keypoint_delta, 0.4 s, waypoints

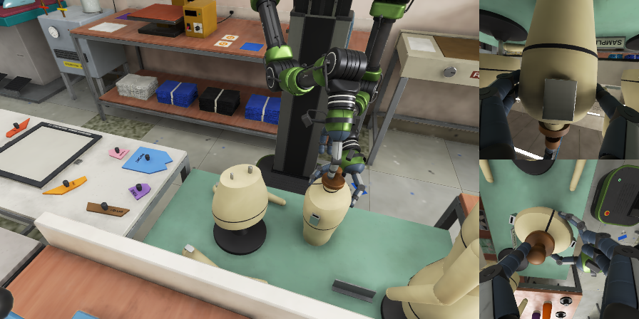R 234 482 561, 1 100 0, 10 0 100, 78, tips 0 -52 145, 12 43 146, -12 42 147. L 264 593 543, -54 36 -76, 81 0 -58, 99, tips 0 56 145, 12 -59 146, -12 -61 146. Base. Camera 742, 0 65 76, 100 -1 0

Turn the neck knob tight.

R520501519501501511499500490t500511501i500500501m500500500 L500504500490503509513503492t500462497i500532499m500536499 B500500500
